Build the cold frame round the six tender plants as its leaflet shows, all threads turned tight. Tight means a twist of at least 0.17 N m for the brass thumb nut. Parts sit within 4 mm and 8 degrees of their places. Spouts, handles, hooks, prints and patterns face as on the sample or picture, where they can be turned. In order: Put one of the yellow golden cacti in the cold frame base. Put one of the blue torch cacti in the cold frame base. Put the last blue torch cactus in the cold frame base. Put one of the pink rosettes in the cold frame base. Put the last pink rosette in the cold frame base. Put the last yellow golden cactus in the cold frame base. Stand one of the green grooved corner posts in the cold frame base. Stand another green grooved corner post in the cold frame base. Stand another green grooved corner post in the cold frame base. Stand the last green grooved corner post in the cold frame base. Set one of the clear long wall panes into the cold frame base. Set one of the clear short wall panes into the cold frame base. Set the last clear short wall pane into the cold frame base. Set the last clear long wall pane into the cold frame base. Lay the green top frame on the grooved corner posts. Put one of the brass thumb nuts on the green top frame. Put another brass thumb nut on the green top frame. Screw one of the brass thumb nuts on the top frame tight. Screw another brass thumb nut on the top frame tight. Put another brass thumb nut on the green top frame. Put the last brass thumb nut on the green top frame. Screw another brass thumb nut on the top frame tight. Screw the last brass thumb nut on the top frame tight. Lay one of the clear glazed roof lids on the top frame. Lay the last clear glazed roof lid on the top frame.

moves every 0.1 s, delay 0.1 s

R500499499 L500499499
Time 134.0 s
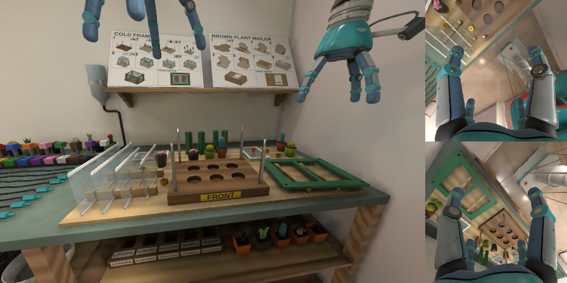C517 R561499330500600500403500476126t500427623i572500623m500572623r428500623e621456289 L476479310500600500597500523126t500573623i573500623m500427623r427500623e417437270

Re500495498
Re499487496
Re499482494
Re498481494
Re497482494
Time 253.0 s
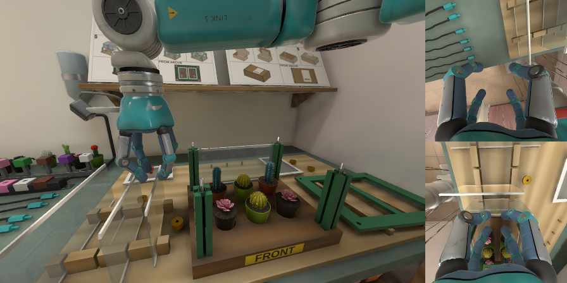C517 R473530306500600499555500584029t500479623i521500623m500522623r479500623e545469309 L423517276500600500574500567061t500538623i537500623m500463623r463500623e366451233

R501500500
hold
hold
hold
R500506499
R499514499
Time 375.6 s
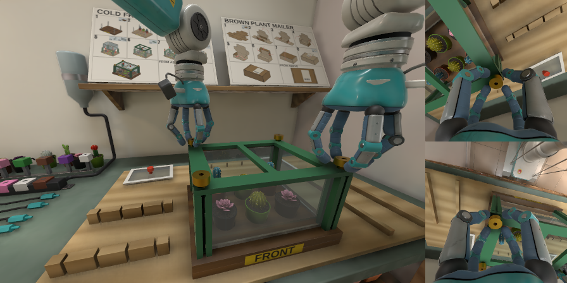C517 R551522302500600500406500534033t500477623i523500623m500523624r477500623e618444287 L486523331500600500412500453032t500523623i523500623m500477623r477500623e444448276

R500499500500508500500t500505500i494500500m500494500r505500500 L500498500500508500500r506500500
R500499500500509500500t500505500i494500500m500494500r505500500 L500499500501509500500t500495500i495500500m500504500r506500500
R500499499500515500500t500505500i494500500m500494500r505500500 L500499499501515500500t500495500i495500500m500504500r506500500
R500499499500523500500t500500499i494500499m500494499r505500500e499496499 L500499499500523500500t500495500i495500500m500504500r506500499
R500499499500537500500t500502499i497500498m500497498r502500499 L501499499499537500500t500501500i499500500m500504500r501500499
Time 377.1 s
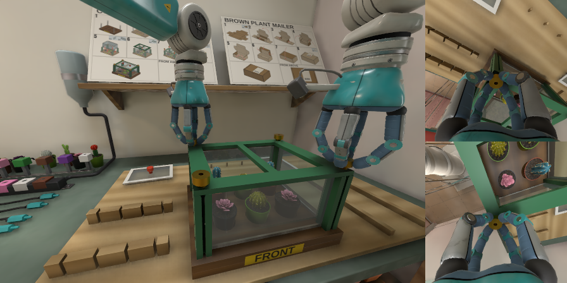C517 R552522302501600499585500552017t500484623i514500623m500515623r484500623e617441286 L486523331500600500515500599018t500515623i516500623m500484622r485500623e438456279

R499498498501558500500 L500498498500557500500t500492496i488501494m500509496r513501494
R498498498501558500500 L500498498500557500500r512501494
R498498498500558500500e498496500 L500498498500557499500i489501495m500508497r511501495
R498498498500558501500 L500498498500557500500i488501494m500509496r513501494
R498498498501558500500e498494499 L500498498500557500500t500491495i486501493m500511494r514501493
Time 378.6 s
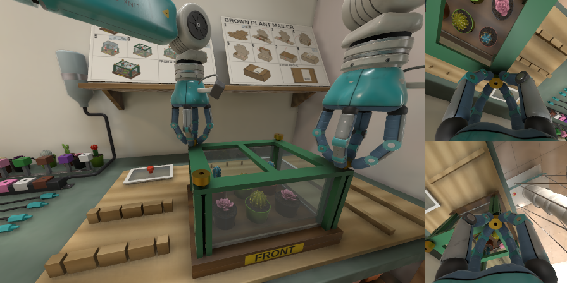C517 R552522302501600499411500455017t500484623i515500623m500514623r484500623e613434285 L486523331500600500482500402018t500515623i515500623m500484622r484500624e435464280

R499498500501534500500 L501498499500533500500i489501495r513501494
R500498500500513501500 L501498499500512500500t500491496i488501494m500510495r514501493
Lt500490495i486501493m500512494r516501492
Li486501493r516501492
R500498500500499500500t500508497i489500495m500488494r511500495 Lt500492496i489501495m500509496r513501494
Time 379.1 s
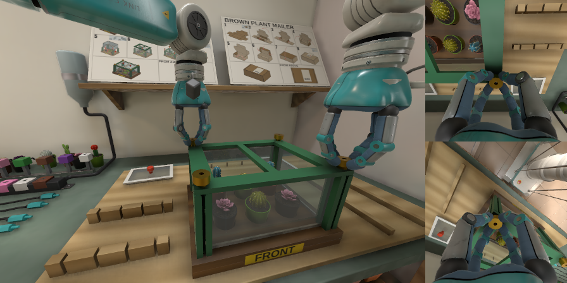C517 R551522302500600499400500494017t500484623i515500623m500514623r484500623e612432285 L486523331500600500445500417017t500515623i515500623m500484622r484500624e435465281

R500498500500496500500t500503499i496500498m500496498r504500498 L501498499500497500500t500497499i496500499m500503499r504500499
R500498500501493500500t500499500i501500500m500501500r499500500 L501498499500493500500t500501500i501500500m500499500r499500500
R500499500501488500500t500498500i502500500m500502500r498500500 L501498499500487500500t500502500i502500500m500498500r498500500
R500499499500481500500t500497500i503500500m500503500r497500500 L500498499500481500500t500503500i503500500m500497500r497500500e500494499
R500499499500466500500t500496500i503500500m500504500r496500500 L500499499500466500500t500504500i504500500m500496500r497500500
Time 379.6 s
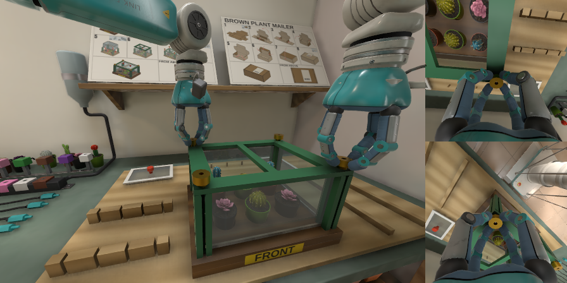C517 R551522302500600500402500481022t500481624i517500624m500516624r482500623e612433285 L487523331500600500457500410022t500517623i517500623m500482623r482500624e435465281

R500499499500453500500t500495499i507500499m500507500r495500500e501503501 L500499499500450500500t500506500i506500500m500494500r494500499
R500499499500447500500t500497499 L500499499500443500500t500504500m500496501r496500499
R500498499500445500500i504500500 L499498500500442500500
R501498499500445500500i501500500e503504501 L500498499500442500500m500499500
R501499499500445500500 L500499499500442501500
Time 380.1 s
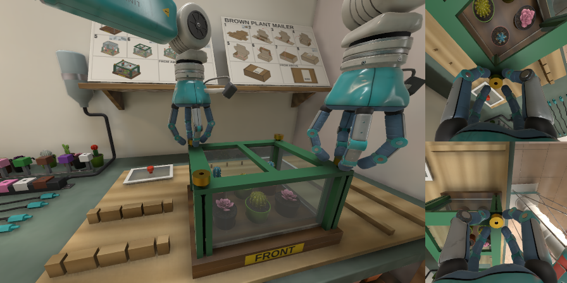C517 R551522302500600500454500411033t500477623i524500623m500523624r477500623e614435285 L486523331500600500548499412033t500523623i523500623m500477623r477500623e436463280

R500499499500446500500 L500499499500442501500
R500499499500446500500e502505501 L500499499500442500500
R500499499500445500500 L500498500501442500500
R500498499500445500500e502502500 L500498499500442500500
R500498499500445500500 L500498499500442500500
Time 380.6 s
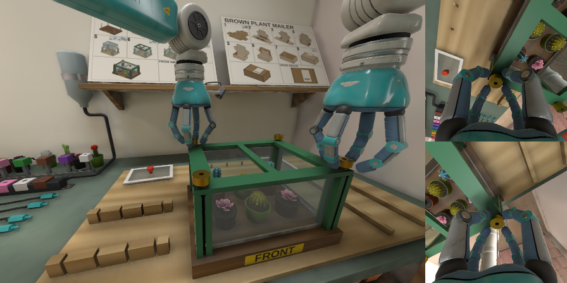C517 R551522302500600499551499414033t500477623i524500623m500523624r477500623e615437286 L487523331500600500600500500033t500523623i523500623m500477623r477500623e436460280

R500499499500446500500 L500499499500442500500
R501499499500446500500e502504500 L499499499500442500500
R501499499500445501500 L500498499500442500500
R500499499500445500500 L500498499500442501500
R500499499500445500500e501501501 L501499499500442501500
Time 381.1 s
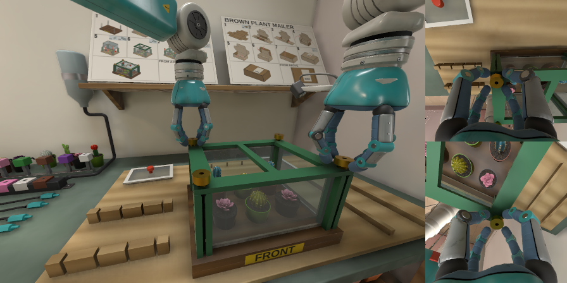C517 R551522302500600500600500498033t500477623i524500623m500523624r477500623e616439286 L486522331500600500547500588033t500523623i523500623m500477623r477500623e437458279

R500498500500445500500 L500499500500442500500
R500498499500446500500 L500498500500442500500
R500499499500446500500 L500499499500442500500
R501499499500445500500e501502500 L500499499500442500500
R500499500500445500500 L500498499500442500500
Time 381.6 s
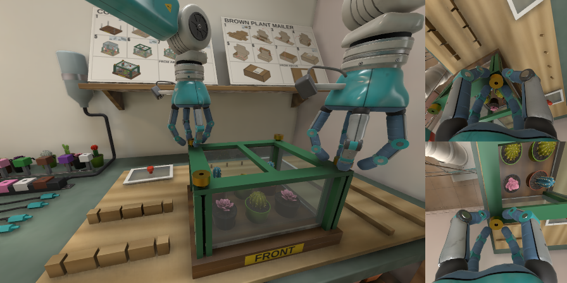C517 R551522302500600500555500584033t500477623i524500623m500523624r477500623e617441287 L486523331500600500445500584033t500523623i523500623m500477623r477500623e439455279

R500498499500445500500 L500498499500442500500
R500499499500446500500 L501499499500442501500
R501499499500446500500e500500500 L501499499500442501500
R500499499500445500500 L500498499500442500500
R499498499500445500500 L499498499500446500500
